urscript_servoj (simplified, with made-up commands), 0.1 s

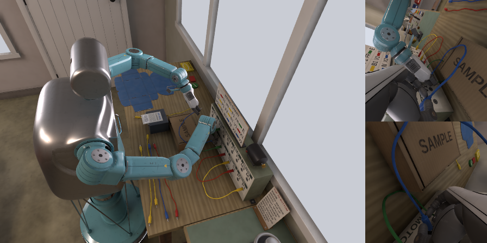R joints 69 3 -65 59 47 -63 -51, 624 -6 816, 45 -33 -83, 5 94 -34, 7, tips 18 31 107, 18 62 108, 6 44 77. L joints 83 47 -81 98 83 -45 -41, 567 148 913, 39 4 -92, -13 99 -1, 1, tips 18 -36 106, 18 -59 108, 6 -46 62. Torso joints 273. Base. Camera 203 -693 1800, 22 65 -73, 96 -29 3
right: servoj([1.1990, 0.0609, -1.1407, 1.0367, 0.8219, -1.0930, -0.8848])
right: rq_move(237)
right: set_thumb([0.018, 0.031, 0.107])
right: set_index([0.018, 0.062, 0.108])
right: set_middle([0.006, 0.044, 0.077])
left: servoj([1.4428, 0.8217, -1.4197, 1.7188, 1.4484, -0.7934, -0.7193])
left: rq_move(251)
left: set_thumb([0.018, -0.036, 0.106])
left: set_index([0.018, -0.059, 0.108])
left: set_middle([0.006, -0.046, 0.062])
set_torso([0.273])
set_base([0.000, 0.000, 0.0000])

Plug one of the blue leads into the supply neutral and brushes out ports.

right: servoj([1.1991, 0.0604, -1.1405, 1.0358, 0.8223, -1.0932, -0.8852])
right: rq_move(254)
right: set_thumb([0.018, 0.036, 0.107])
right: set_index([0.018, 0.058, 0.108])
right: set_middle([0.006, 0.044, 0.075])
left: rq_move(255)
left: set_thumb([0.018, -0.040, 0.104])
left: set_index([0.019, -0.054, 0.105])
